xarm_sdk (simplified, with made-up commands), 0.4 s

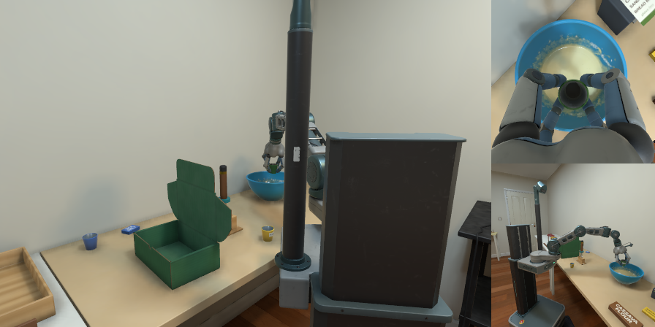R 787 249 175, 39 7 -92, -52 -80 -28, 41, tips 0 -29 156, 30 0 157, 0 31 157, -30 0 157. Base. Camera -740 189 504, 97 13 -20, 13 -99 0
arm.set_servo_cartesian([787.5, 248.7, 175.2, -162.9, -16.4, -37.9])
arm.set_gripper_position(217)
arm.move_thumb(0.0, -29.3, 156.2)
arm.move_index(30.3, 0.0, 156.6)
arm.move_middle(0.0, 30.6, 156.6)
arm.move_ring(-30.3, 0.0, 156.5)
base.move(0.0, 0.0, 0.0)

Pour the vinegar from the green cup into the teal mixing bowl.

arm.set_servo_cartesian([796.1, 243.6, 170.2, -171.4, -22.5, -12.2])
arm.set_gripper_position(141)
arm.move_thumb(0.0, -24.3, 154.4)
arm.move_index(20.3, 0.0, 153.0)
arm.move_middle(-1.0, 19.7, 152.6)
arm.move_ring(-20.1, 0.0, 152.4)
base.move(0.1, 0.0, 0.0)
